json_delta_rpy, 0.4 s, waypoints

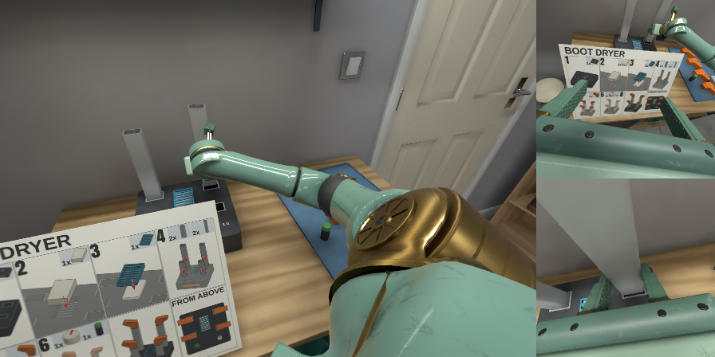R 597 -507 157, 63 -53 -57, -64 -77 0, 43. L 397 38 365, 45 -69 -57, -83 -56 3, 110. Base. Head -58 36. Camera 115 -75 561, 42 -69 -59, -85 -52 0

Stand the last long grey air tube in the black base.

{"right": {"position": {"x": -0.6, "y": -0.6, "z": -4.7}, "rotation": {"roll": -0.2, "pitch": -0.1, "yaw": -0.2}, "grip": 0.30}, "left": {"position": {"x": -0.1, "y": 0.3, "z": -0.1}}, "base": {"forward": 0.2, "left": 0.0, "turn_left": 0.0}, "head": {"pan": 0.2, "tilt": 0.0}}
